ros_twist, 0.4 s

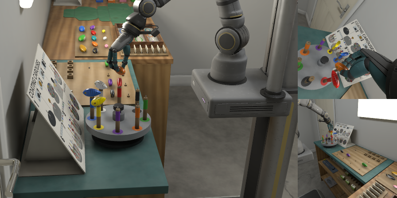R 487 134 224, 0 -1 -100, 87 49 0, 12, tips 13 25 104, 20 50 106, 5 50 105. Base. Camera 619 1561 785, -15 -89 -43, -99 14 5

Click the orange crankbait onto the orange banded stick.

twist: {linear: {x: -0.075, y: 0.212, z: -0.025}, angular: {x: -0.02, y: 0.00, z: 0.24}}
gripper: {position: 0.000}
thumb: {thumb_x: 0.000, thumb_y: 0.000, thumb_z: 0.000}
index: {index_x: 0.000, index_y: 0.000, index_z: 0.000}
middle: {middle_x: 0.000, middle_y: 0.000, middle_z: 0.000}
cmd_vel: {linear: {x: 0.000, y: 0.000}, angular: {z: 0.000}}
